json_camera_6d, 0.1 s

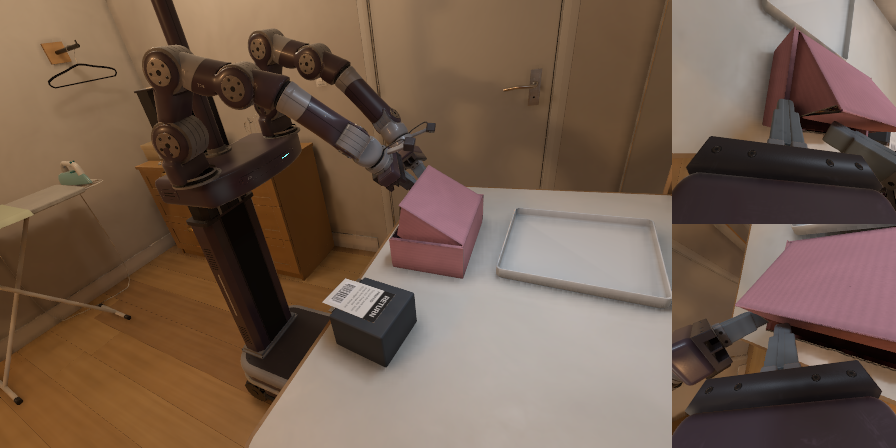R 206 -96 874, 75 40 52, 1 78 -62, 0. L 260 -107 928, 51 84 -18, -52 13 -85, 0. Base. Camera 502, -18 -86 -48
{"right": {"position": [0.206, -0.096, 0.874], "rotation": [0.657, -0.477, -0.583, 0.013, 0.782, -0.624], "gripper": 0.000}, "left": {"position": [0.260, -0.107, 0.928], "rotation": [0.689, -0.523, -0.501, -0.518, 0.127, -0.846], "gripper": 0.000}, "base": [0.000, 0.000, 0.000]}

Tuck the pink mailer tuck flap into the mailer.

{"right": {"position": [0.205, -0.082, 0.885], "rotation": [0.656, -0.476, -0.585, 0.007, 0.780, -0.626], "gripper": 0.000}, "left": {"position": [0.261, -0.100, 0.933], "rotation": [0.694, -0.514, -0.504, -0.514, 0.137, -0.847], "gripper": 0.000}, "base": [0.000, 0.000, 0.000]}
